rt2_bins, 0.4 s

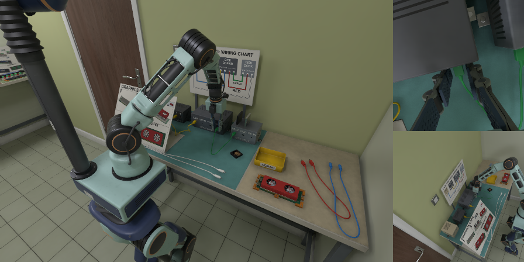R 567 -85 912, 14 -1 -99, 1 -100 1, 26. Base. Camera -301 -499 1527, 70 45 -56, 53 -85 -2

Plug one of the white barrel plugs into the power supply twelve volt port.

0 124 128 145 128 128 127 203 128 128 128
